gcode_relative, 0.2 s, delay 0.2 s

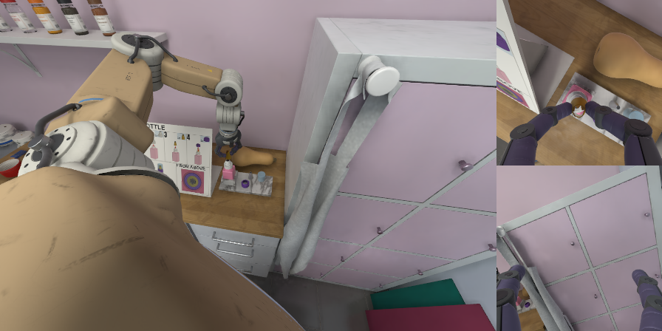R 333 -339 451, 78 63 -7, 55 -73 -40, 126, tips 0 -74 146, 0 74 147. L 349 508 185, 10 29 -95, 95 -32 1, 13, tips 0 15 146, 0 -15 146. Base. Head 49 47. Camera 65 60 672, 45 52 -73, 75 -66 0

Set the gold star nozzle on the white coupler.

T1 G91 G1 X0.3 Y-0.5 Z-0.2
T2 G91 G1 X-0.1 Y-0.3 Z-0.4 A0.0 B0.0 C0.0 S0.0
T2 M100 (thumb) 0.0 1.0 0.0
T2 M100 (index) 0.0 -1.0 0.1
